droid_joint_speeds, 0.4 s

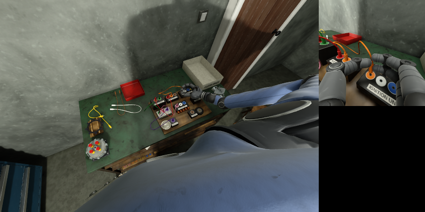R joints 23 74 -82 96 36 12 152, 670 -489 921, 84 48 -25, 50 -86 4, 0, tips 0 -12 159, 15 8 159, -15 12 160. Torso joints 943. Base. Head -24 58. Camera 117 -38 1744, 48 -21 -85, -40 -92 0

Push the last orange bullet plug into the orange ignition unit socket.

[0.00, 0.00, 0.00, 0.00, 0.00, 0.00, 0.00, 1.00, 0.000, 0.000, 0.000, 0.000, 0.000, 0.000, 0.000, 0.000, 0.000, 0.000, 0.000, 0.000, 0.000, 0.00, 0.00]
